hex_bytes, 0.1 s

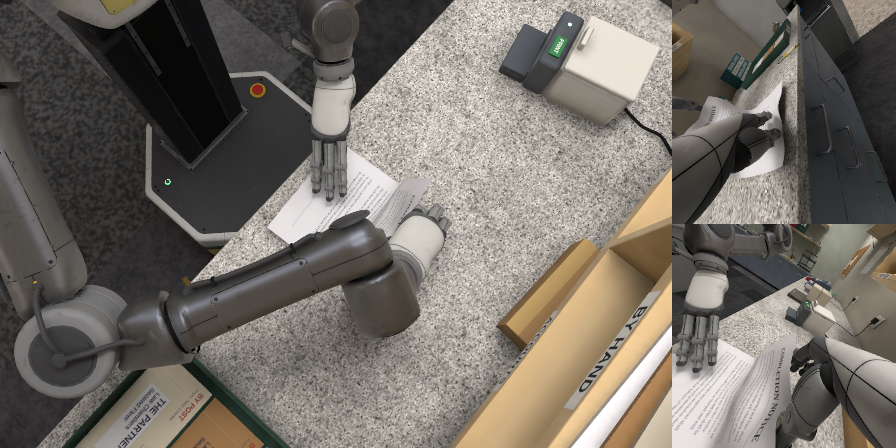R 94 850 168, -7 100 7, 66 0 76, 104, tips 9 -10 133, 25 113 134, 7 112 135, -11 113 131. L 0 952 380, 25 97 -6, 20 0 98, 43, tips 30 -102 104, 29 -157 102, 4 -166 110, -19 -157 105. Camera 953, -1 97 23, 100 1 0

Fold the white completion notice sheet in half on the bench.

8037FC7FF80080080000080080080080080080080080080080080080088E7EB7AE7837B47509B18008008008008008008017FF7F2800800800
